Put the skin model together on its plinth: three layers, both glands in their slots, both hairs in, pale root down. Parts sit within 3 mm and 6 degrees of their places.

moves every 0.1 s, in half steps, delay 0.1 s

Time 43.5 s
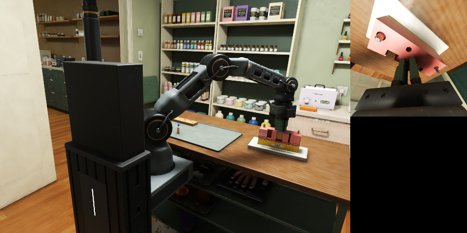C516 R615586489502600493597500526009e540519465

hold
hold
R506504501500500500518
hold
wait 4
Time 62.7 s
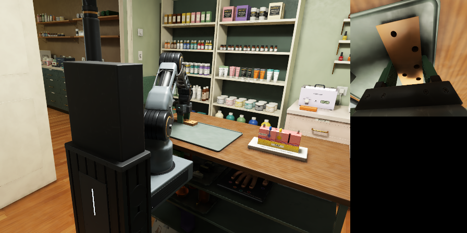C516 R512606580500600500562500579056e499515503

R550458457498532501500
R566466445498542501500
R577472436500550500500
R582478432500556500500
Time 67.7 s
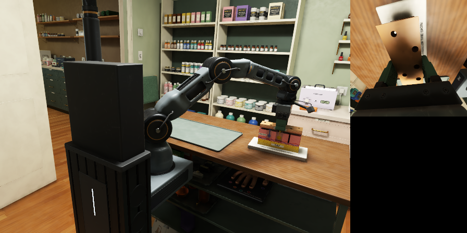C516 R617584492500600499448500415056e542521466

R506512501
hold
hold
R506506501500500500513
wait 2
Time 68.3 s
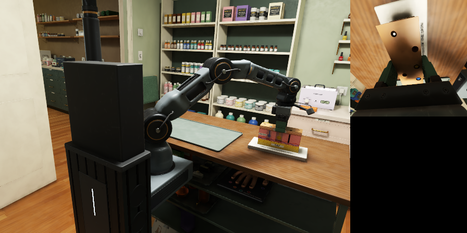C516 R617586492500600500448499415056e543521466

hold
hold
hold
hold
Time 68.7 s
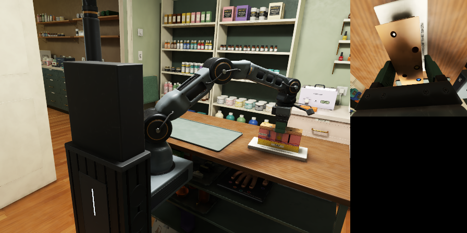C516 R617586492500600500448500415069e543521466

hold
R491476507
R472452517
R442456530
R417480540500502500496
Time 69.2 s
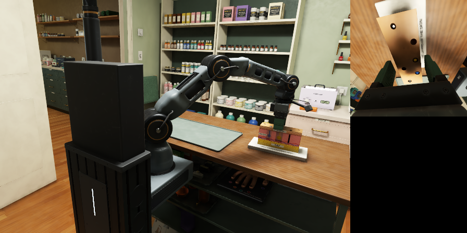C516 R614581494500600500448500415069e540518466

R402492547
R401494548498502501490
R401498548
R402498547501502502485
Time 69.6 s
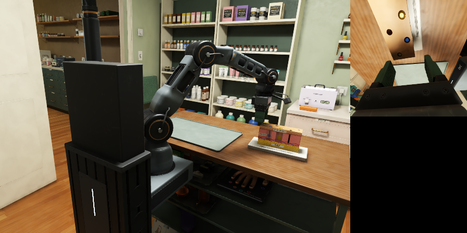C516 R591577504501600499447499415062e521504467

R402496544
R401496546501502502492
R398498548
R399498547500502503493
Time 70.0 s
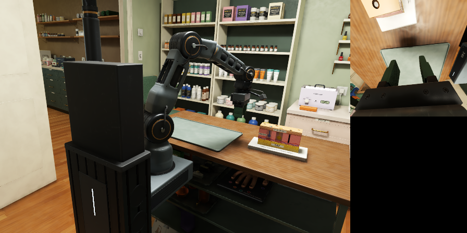C516 R569576513501600499446500416043e507498465

R401496546
R399496547501502502495
R398496548501504502500
R399496547
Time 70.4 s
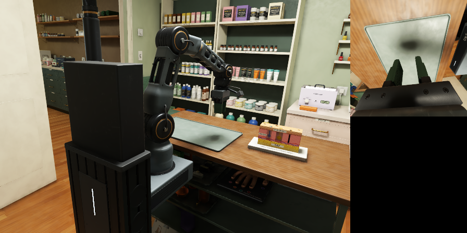C516 R547575523501600499445500417031e497495463

R399496547501502502500
R399496547501502502500
R399496547
R401496548500502503500
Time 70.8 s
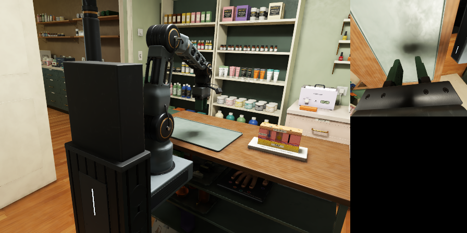C516 R525574533501600499443500418031e490494461

R399496547
R398496548502502503500
R398496548502502503500
R399496547501502502500
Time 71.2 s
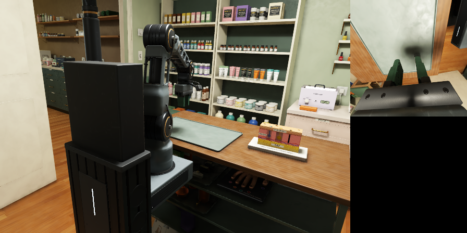C516 R503573542500600500442500418031e487494462

R402498547
R407502543501502502500
R423514535
R446522528
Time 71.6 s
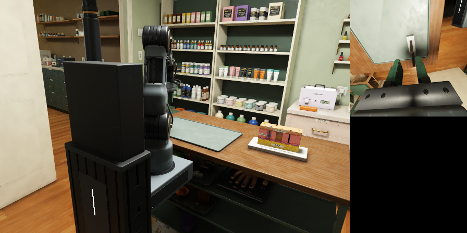C516 R483573551501600500441500419031e485495468

R472522517
R492518506
R503512500
R504510499
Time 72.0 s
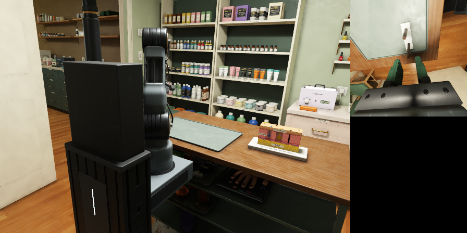C516 R477577554500600500441500419031e484496471

R504508499
R504506499
hold
hold
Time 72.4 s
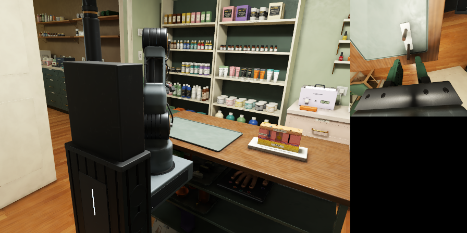C516 R477578554500600500441500419031e484496471

hold
R504512499498500501500
R506522498497502500500
R506536498
R504544499
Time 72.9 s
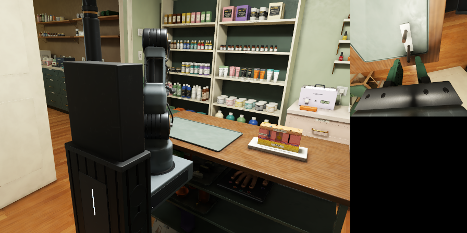C516 R477582554501600499440499420031e484496473

R504548499
R504546499
R503534498
R503520498
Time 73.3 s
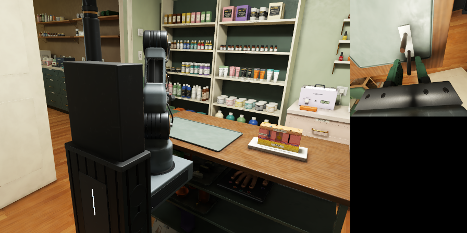C516 R477591554501600499440499420031e484498477

R503508500
hold
hold
R504502499498500501469
hold
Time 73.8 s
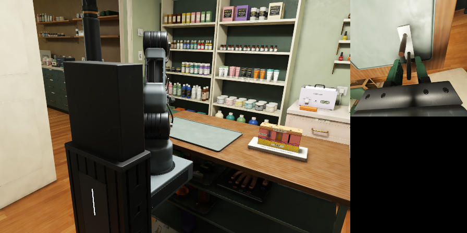C516 R477591554501600499440499420031e484498478

hold
R503500498
hold
hold
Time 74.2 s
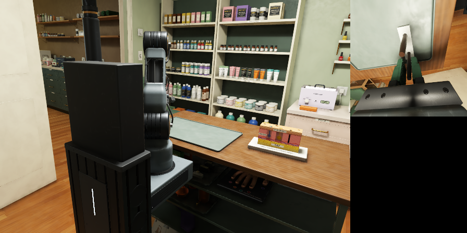C516 R477591554500600498440499420009e484498478

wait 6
R503502498
hold
hold
hold
R503474498
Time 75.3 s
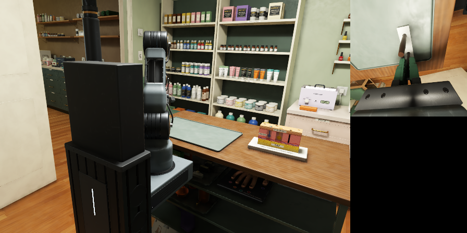C516 R477591554500600498440499420008e484498478

R509450498
R532442495
R561454493
R588466491
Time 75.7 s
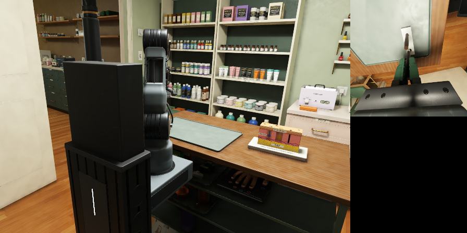C516 R483580553500600499440499420008e485496472

R604478489500498500500
R611484488
R612486487499498498500
R613488484499498498500
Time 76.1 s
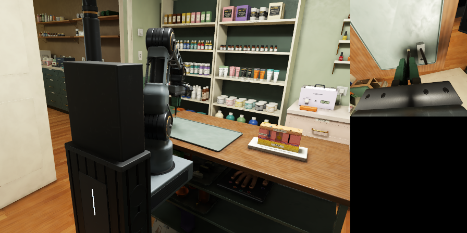C516 R502576551499600499441499419008e489496471

R615488480
R612486477500498500500
R611486476500496500500
R611486473
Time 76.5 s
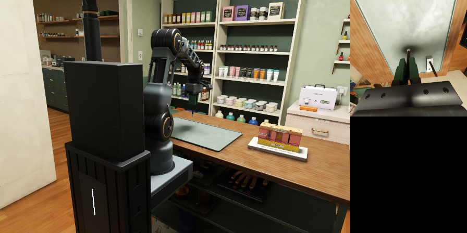C516 R528572547499600499443499418008e496497472

R612488470499498498500
R608486465499498498500
R605486462
R604486458500498500500
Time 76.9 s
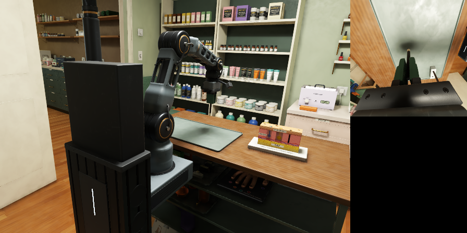C516 R547569541500600499444499417008e502498473

R605488455500496500500
R601488450
R599486447499498498500
R598486443500498500500
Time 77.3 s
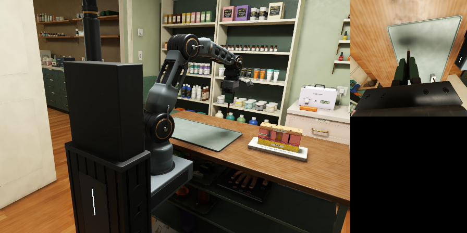C516 R569565531499600499445499416008e510501473

R596486441500498500500
R595486440500498500500
R593486437499498498500
R590486433499498498500
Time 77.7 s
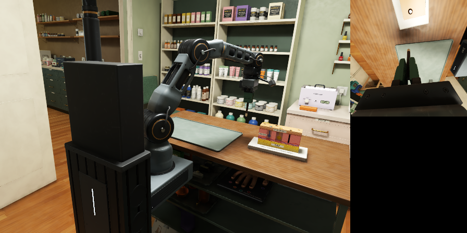C516 R588561518499600500447499415008e520505472

R590486433
R587488436500498500500
R581492438
R569504448
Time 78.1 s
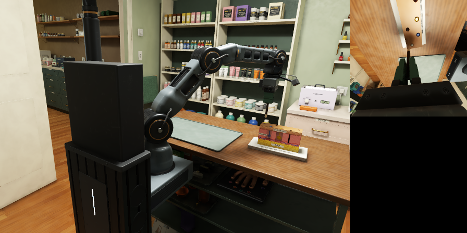C516 R606558504499600500448499415008e532512469

R554516462
R533520481
R515516496
R507510502
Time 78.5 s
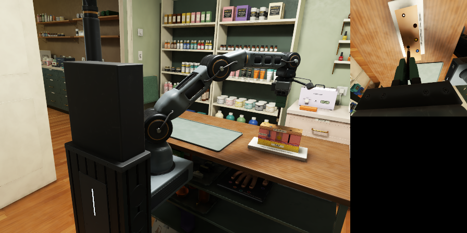C516 R615561497499600500448499415008e540519467

R505508503
R507508502
R506506501
hold
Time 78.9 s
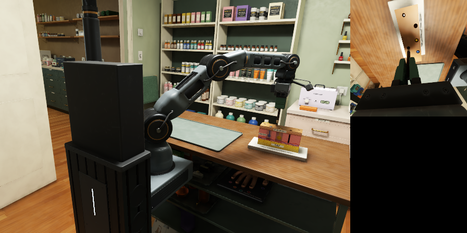C516 R615563497500600500448499415008e540519467

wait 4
R507500502
R508502504
hold
hold
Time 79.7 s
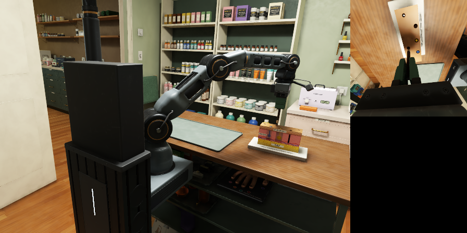C516 R615563498500600500448500415008e540519467

R506500501
hold
R504504505498500497500
R502508509495500494500
R502512509
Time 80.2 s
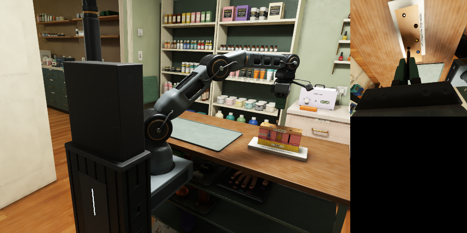C516 R615563498501600499448499414008e539518468

R505518503
R507522499
R506520501
R504512502
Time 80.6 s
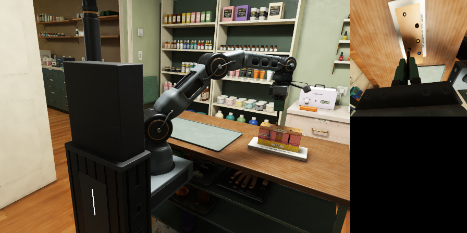C516 R614566498503600497448499415008e538517468

hold
hold
R507516502
R507530502
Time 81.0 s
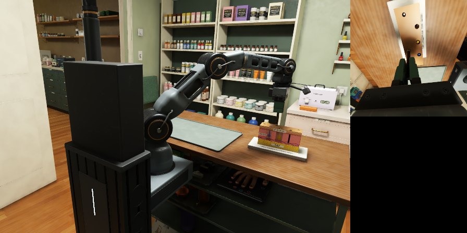C516 R614568498503600497448499415008e538517468

R505542503
R505544503
R505544503
R505540503
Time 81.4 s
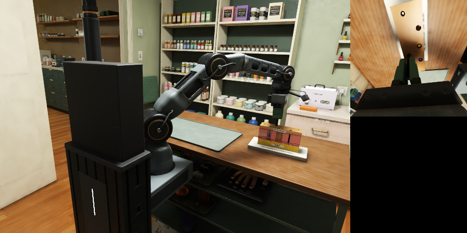C516 R614576498503600497448499415008e539518468

R505532503
R505528503
hold
hold
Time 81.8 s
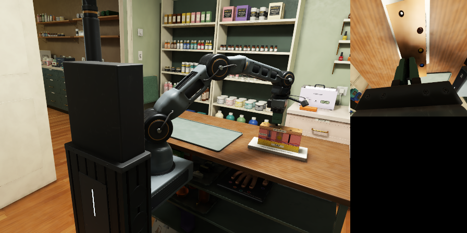C516 R614580498502600498448500415008e539518468

hold
R504504505498500501518
hold
hold
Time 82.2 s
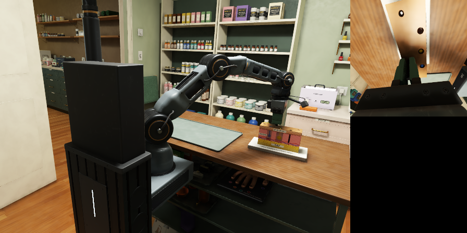C516 R614581498502600497448499415008e539519469

hold
hold
hold
hold
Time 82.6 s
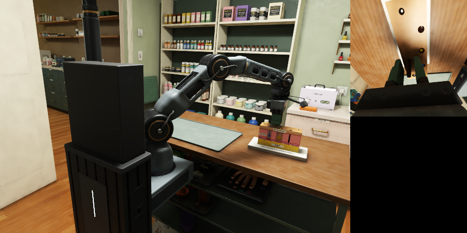C516 R614581499502600497448499414026e539519469

hold
hold
hold
hold
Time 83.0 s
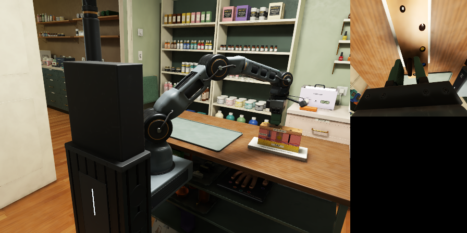C516 R614581499502600497448499415026e539519469

hold
R505504503
hold
hold
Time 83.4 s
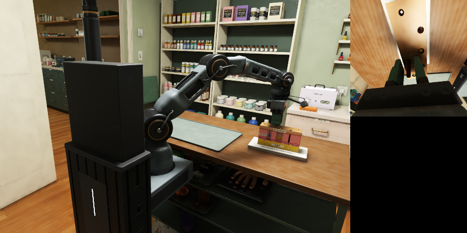C516 R614581498502600497448499415026e539519468

R505504503
hold
hold
R504466502
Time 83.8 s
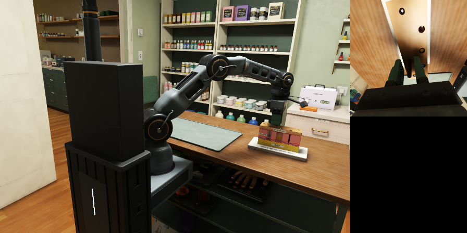C516 R614581499502600497448499415026e540519469

R498434504
R467436516
R433462528
R409482537
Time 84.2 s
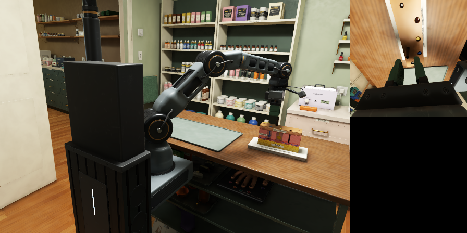C516 R607569502502600497448499415026e532512468

R400496541501502502500
R398504543
R399504540501502502500
R399504540501504502500
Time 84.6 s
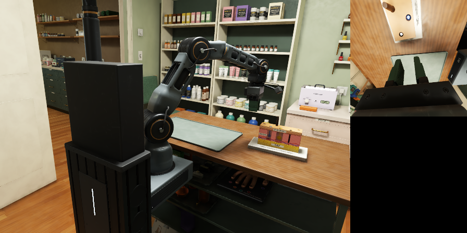C516 R584569510502600498447499415026e516502467

R397506541500504503503
R399506540
R397506541501502502500
R397506541502502503500
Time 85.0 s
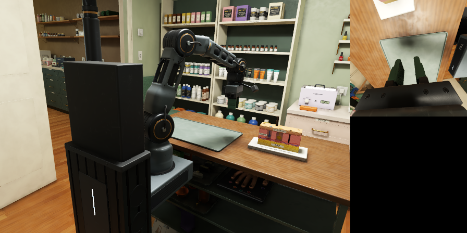C516 R562569519502600498445499416026e503497465

R397506541502504503500
R397506541
R397504541501502502500
R397504541502502503500
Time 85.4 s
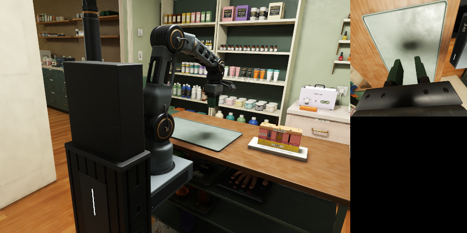C516 R542570526502600498444500417029e496495462

R397504541502504503500
R397506541
R397506541
R396504542501502504500
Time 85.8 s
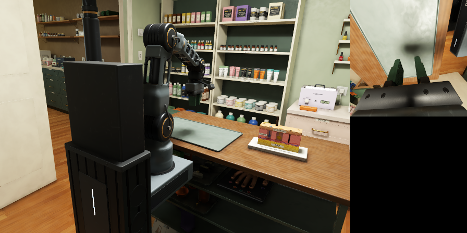C516 R517570535501600499442500418029e489493459

R397504541
R399506540501502502500
R406510539501502502500
R425520531
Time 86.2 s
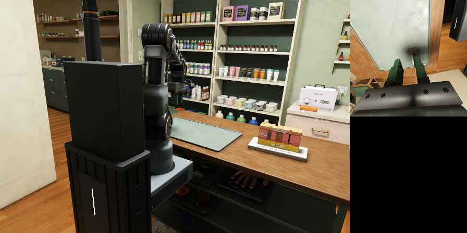C516 R495571543501600499441500419029e486494461

R446528522
R472526512
R492518506
R503514500
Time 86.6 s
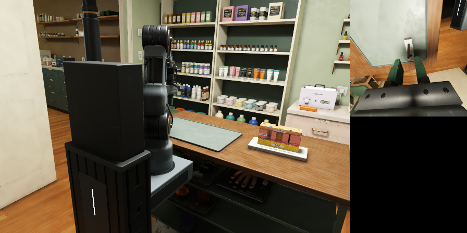C516 R487576546501600499441500419029e486494464

R504510499
R504506499
R504506499
hold
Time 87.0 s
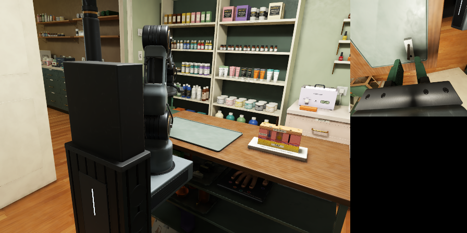C516 R487577546500600500441500419029e486494465

hold
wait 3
R503500498
hold
hold
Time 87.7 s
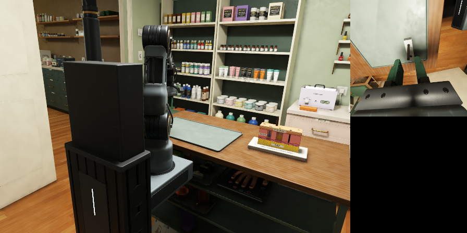C516 R487577546500600500441500419029e486494465

hold
R506512498
R505524496498502501500
R503538498
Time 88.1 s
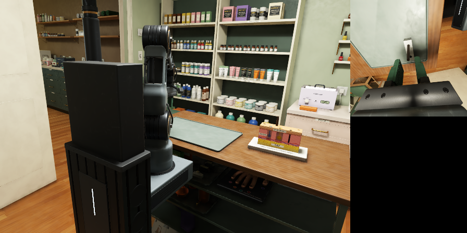C516 R487578546500600500441500419029e486494465

R503544500
R503548500
R504546499
R504534499
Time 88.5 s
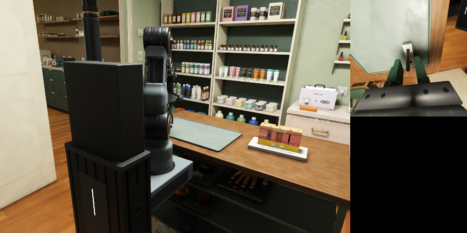C516 R487589546500600499440499420029e486496470

R504520499
hold
hold
R504502499500498500471
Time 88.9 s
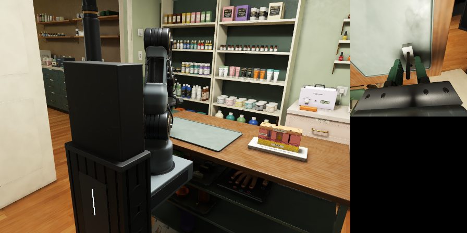C516 R487591546500600499440499420029e486496471

hold
hold
hold
hold
